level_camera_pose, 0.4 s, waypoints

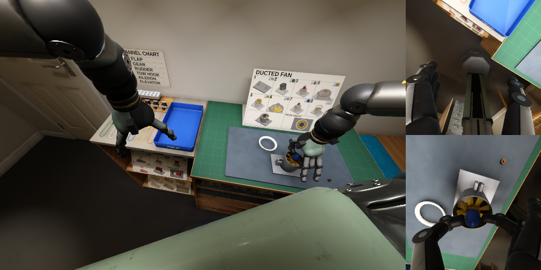R 390 532 286, -1 100 0, 18 0 -98, 28, tips 0 -24 129, 23 97 134, 0 22 131, -23 91 139. L -166 348 243, 0 100 0, 96 0 28, 126, tips 0 76 145, 23 -74 147, 0 -74 147, -23 -74 147. Base. Camera 1469, 0 79 61, 100 0 0
R598633321499600500518500402028t500500500i500500500m500500500r500500500 L459587311500600500596500528126t500500500i500500500m500500500r500500500 B500500500

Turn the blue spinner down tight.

R598633322500600500590500457029i500503498m500501500r500508494
